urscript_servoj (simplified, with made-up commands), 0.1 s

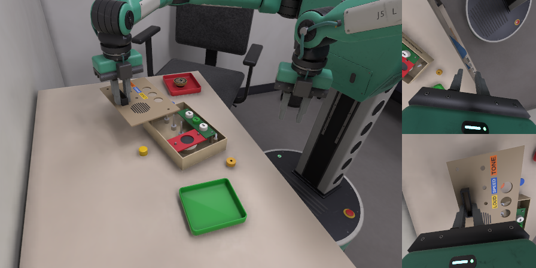R joints 92 35 -91 77 90 -90 -50, 705 -229 100, 2 0 -100, -100 -4 -2, 17. L joints 127 27 -120 129 110 -62 129, 401 83 134, 0 0 -100, -65 76 0, 30. Torso joints 498. Base. Camera 902 397 506, -46 -62 -63, -83 56 6
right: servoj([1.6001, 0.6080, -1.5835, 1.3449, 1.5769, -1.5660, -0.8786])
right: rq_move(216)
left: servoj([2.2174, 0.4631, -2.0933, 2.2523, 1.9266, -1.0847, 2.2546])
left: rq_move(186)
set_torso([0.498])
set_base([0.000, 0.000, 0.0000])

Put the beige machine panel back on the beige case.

right: servoj([1.5899, 0.5670, -1.5781, 1.4568, 1.5757, -1.5663, -0.7259])
right: rq_move(255)
left: servoj([2.2102, 0.4615, -2.0974, 2.2548, 1.9161, -1.0803, 2.2614])
set_torso([0.501])
set_base([0.000, 0.000, -0.0005])
